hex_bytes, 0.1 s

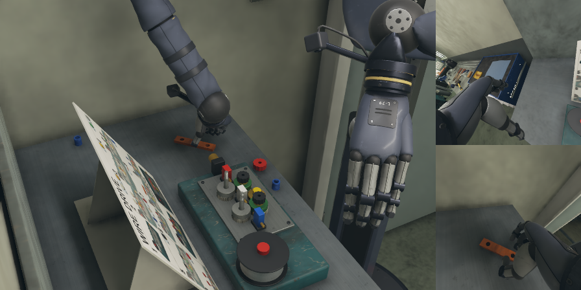R -45 830 1082, -30 95 11, 34 0 94, 23, tips 16 21 107, 16 73 108, 6 43 74, -10 41 66, -22 39 59. L 194 500 539, 0 100 0, 26 0 97, 96, tips 15 12 123, 21 -106 124, 4 -106 125, -13 -107 122, -28 -104 102. Camera 1739, 0 62 78, 100 0 0

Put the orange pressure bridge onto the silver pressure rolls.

8548047FC7E874B820C34800800800800800800800800800800800800800800800800800800800800800000800800800800800800800800800800800800800800800
